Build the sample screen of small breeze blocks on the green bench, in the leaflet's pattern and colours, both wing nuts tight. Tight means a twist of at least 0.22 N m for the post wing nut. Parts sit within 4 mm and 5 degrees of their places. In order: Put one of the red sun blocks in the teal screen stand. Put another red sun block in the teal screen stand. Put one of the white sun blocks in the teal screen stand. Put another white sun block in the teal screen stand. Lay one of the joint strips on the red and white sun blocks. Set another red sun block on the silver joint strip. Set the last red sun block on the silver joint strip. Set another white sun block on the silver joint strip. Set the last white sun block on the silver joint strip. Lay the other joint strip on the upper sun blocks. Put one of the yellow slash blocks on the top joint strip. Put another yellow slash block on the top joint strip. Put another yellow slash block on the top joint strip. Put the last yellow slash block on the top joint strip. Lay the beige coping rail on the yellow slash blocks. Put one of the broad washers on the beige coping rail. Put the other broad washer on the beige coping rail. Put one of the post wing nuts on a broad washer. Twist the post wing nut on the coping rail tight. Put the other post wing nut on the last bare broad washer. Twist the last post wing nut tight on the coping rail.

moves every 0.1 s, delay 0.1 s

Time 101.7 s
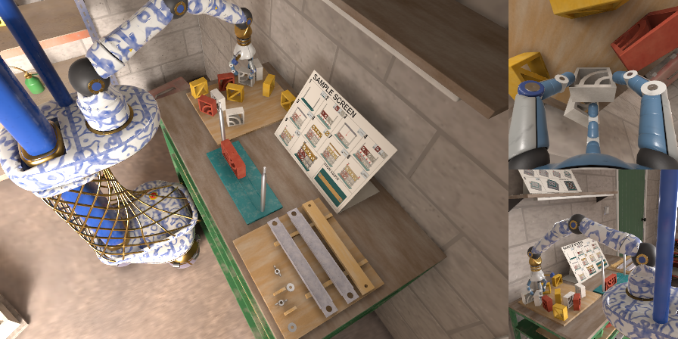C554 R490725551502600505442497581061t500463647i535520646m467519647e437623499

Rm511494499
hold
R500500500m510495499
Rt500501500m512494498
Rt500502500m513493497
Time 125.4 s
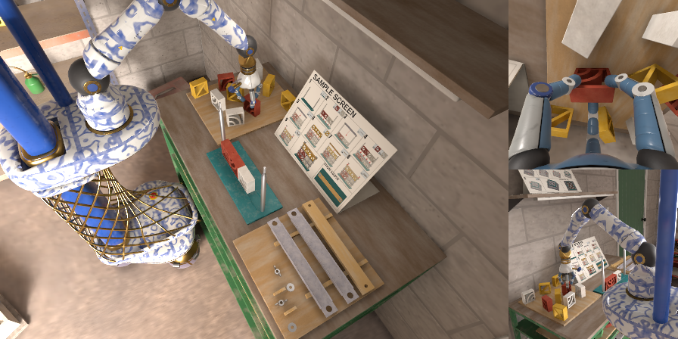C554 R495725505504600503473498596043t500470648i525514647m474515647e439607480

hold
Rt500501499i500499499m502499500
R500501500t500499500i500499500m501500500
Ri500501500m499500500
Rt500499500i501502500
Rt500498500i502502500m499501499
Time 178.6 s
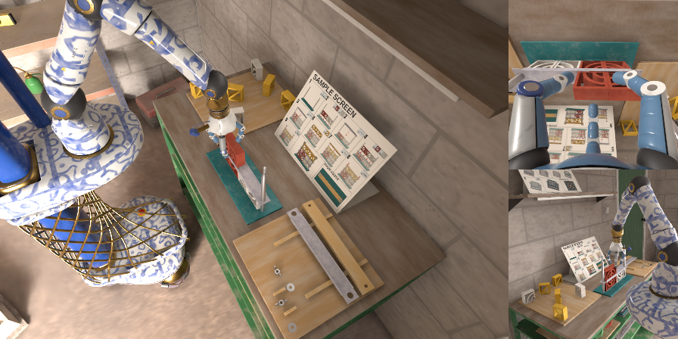C554 R476700423507600504501496600066t500459647i535521647m464521647e411584428

R452494474
R459497479
R471499485
R482500490
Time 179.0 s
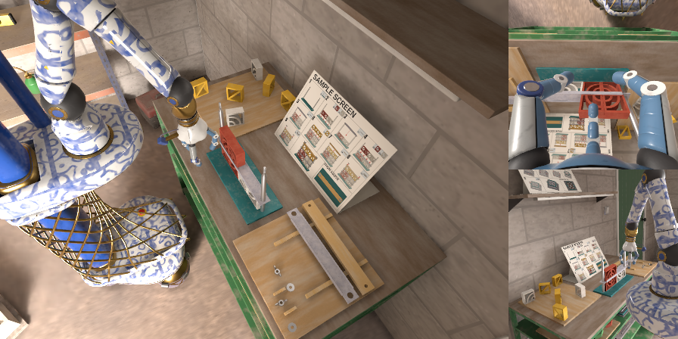C554 R456697412508600504500496600066t500459647i535521647m464521647e396576423

R492501495
hold
R500500500
hold
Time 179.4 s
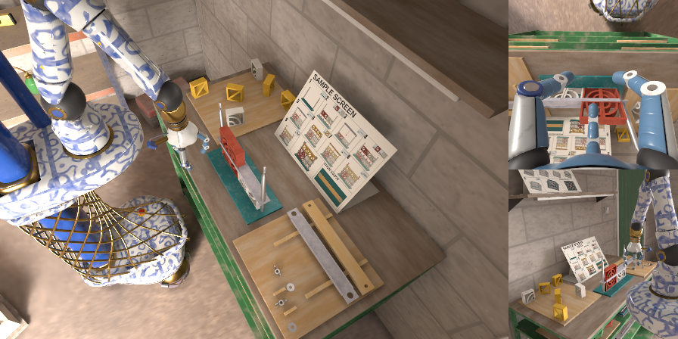C554 R451697409507600504501496600066t500459647i535521647m464521647e393575422

hold
B506504500
B515509500
B524514500
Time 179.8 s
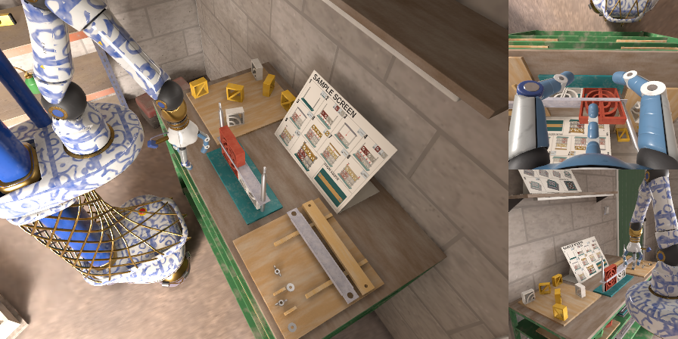C554 R452697411507600504501496600066t500459647i535521647m464521647e394575423

B531518500
B536521500
B538523500
B536522500
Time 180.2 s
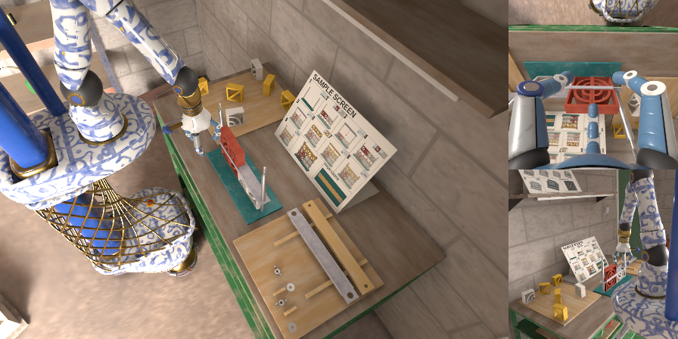C554 R460697426507600504501496600066t500459647i535521647m464521647e402575436

B532519500
B525514500
B516509500
hold
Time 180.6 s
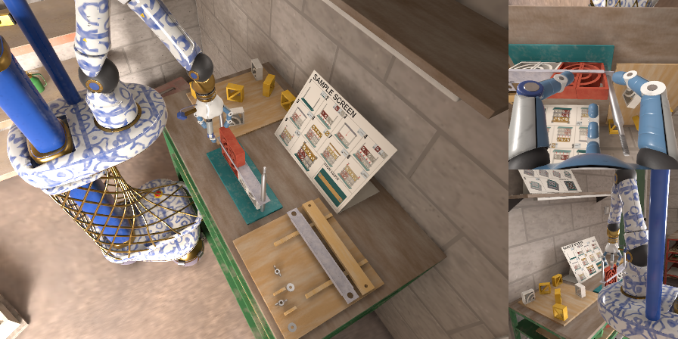C554 R468697438507600503501497600066t500459647i535521647m464521647e410575450

hold
hold
hold
hold
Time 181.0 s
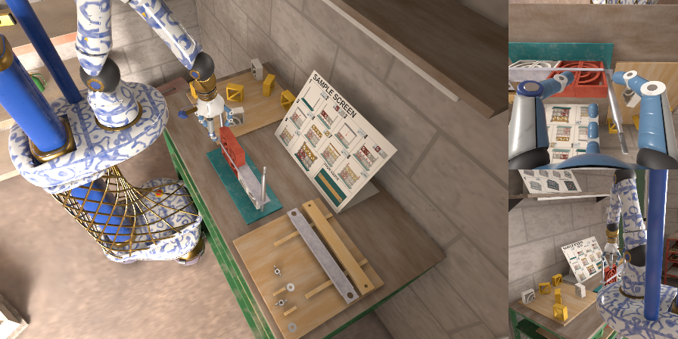C554 R468697439507600503501496600066t500459647i535521647m464521647e411575452

hold
R502492507
R504483516500501500500
R506473525500502500500
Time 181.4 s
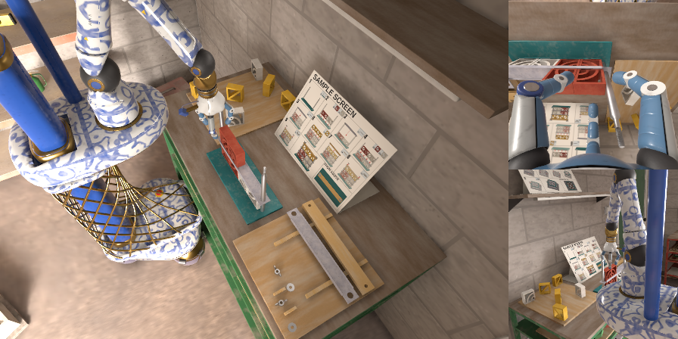C554 R469695441507600503501497600066t500459647i535521647m464521647e410575452

R509465532500502500500
R511459538500502501500
R511456542500503501500
R512455543500503500500
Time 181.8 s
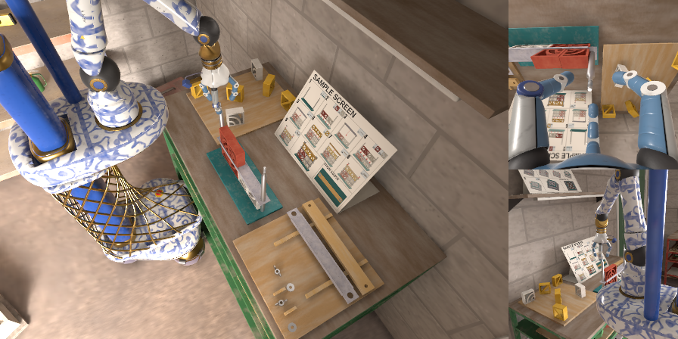C554 R473678456507600502504497600066t500459647i535521647m464521647e401572455

R512457544501503500500
R514468549501503501500
R515481555501503501500
R516502558501503501500
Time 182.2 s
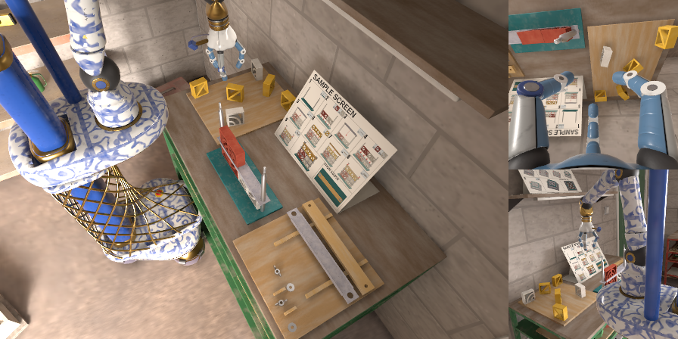C554 R478662477507600502509497600066t500459647i535521647m464521647e398572457

R515519556501503500500
R515529555501503500500
R514532555501502500500
R514533554501502500500
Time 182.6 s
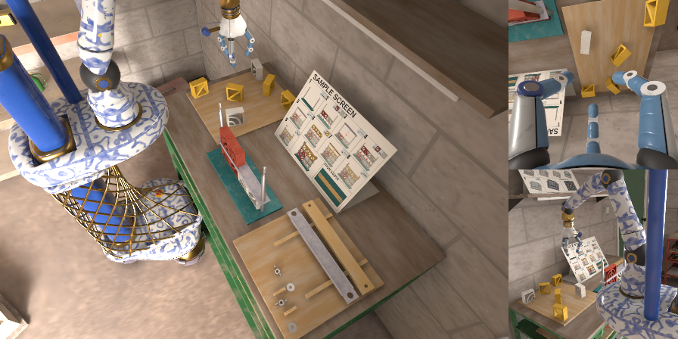C554 R484670501505600502514498599066t500459647i535521647m464521647e411576467

R514533554501502499500
R514533553501503499500
R515533553501503499500
R515533553501502499500
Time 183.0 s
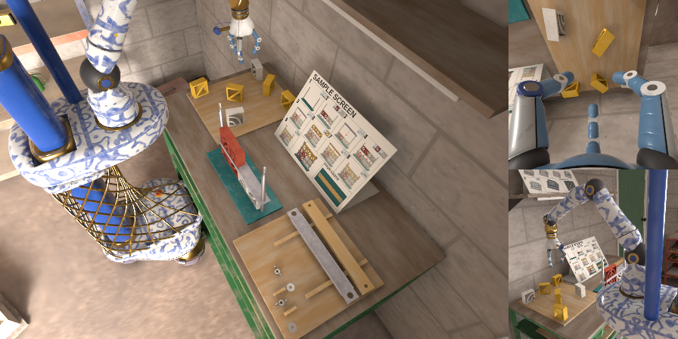C554 R490684525505600501518498598066t500459647i535521647m464521647e424586481

R514533554501503500500
R514533554501503500500
R514534553501502499500
R513532550501502499500
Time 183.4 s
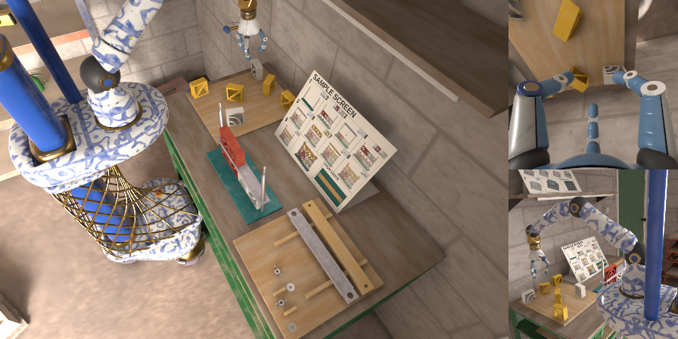C554 R496698549504600501522498598066t500459647i535521647m464521647e435604497

R512530544501502499500
R509531531501502499500
R505530517
R503525506
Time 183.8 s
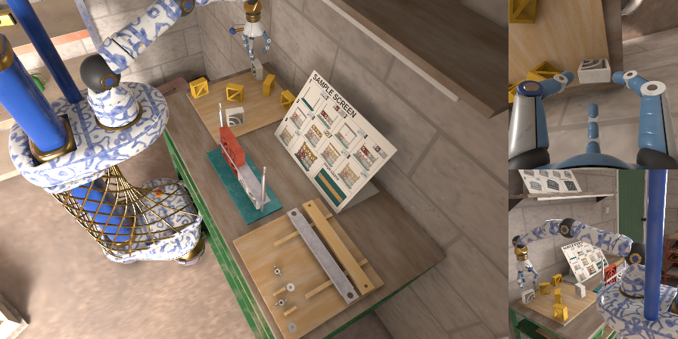C554 R500711565504600500525499597066t500459647i535521647m464521647e440627509

R501519501
R500510500
hold
hold
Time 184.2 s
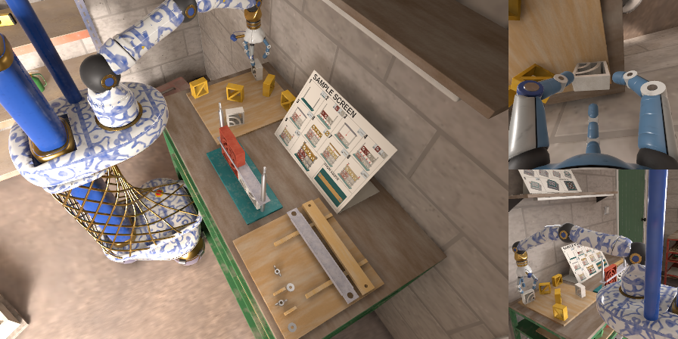C554 R500718566505600501525498597066t500459647i535521647m464521647e441633511

hold
hold
R500506498500497500500
R500512497500494500500
R500514498500495500500
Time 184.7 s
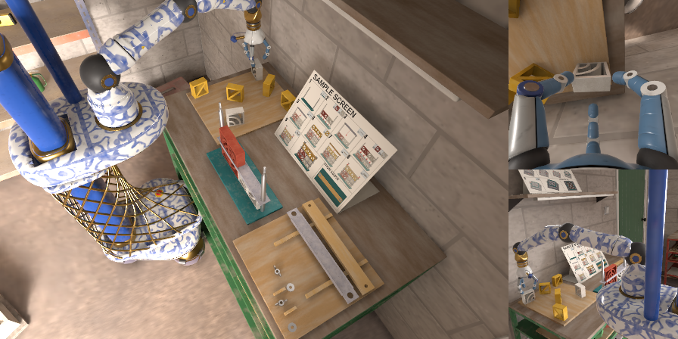C554 R500720566505600501522498598066t500459647i535521647m464521647e442633511

R500512499500497500500
R500510499
R500508500
R500504500
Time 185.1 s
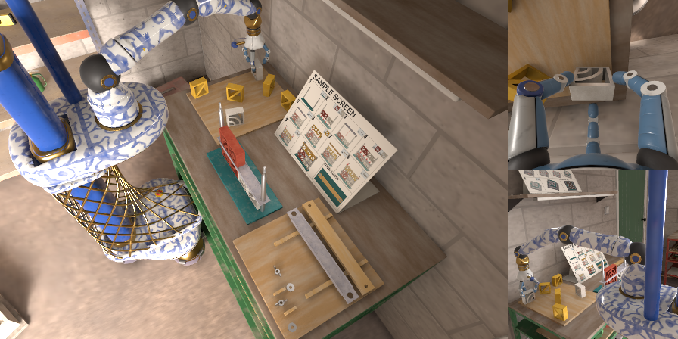C554 R500725565505600502518498598066t500459647i535521647m464521647e442635511

hold
hold
R500500500
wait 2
Rt500509500i493495500m509495500
Rm510494501
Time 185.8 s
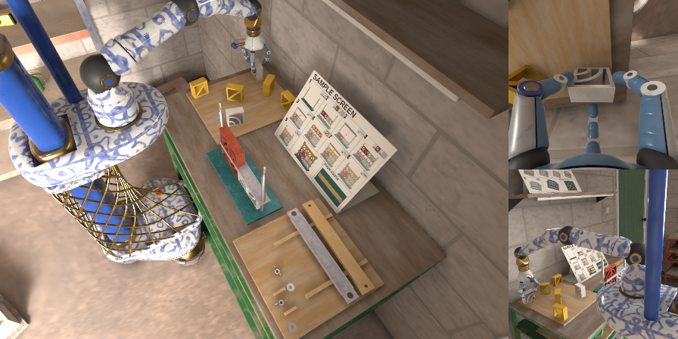C554 R500725565505600502518497598066t500459647i535521647m465521647e442636511

Rm510494501
Rm510494500
hold
Ri498500500m509495498
